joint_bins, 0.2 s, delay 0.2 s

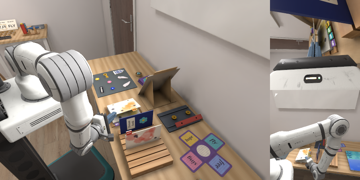R joints 88 71 129 78 75 57, 280 -235 65, 93 31 -18, -10 -28 -96, 1. Torso joints 602. Base. Camera -20 -723 669, 53 58 -62, 73 -68 -2

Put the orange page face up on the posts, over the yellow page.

128 129 127 128 128 128 0 128 128 128 128
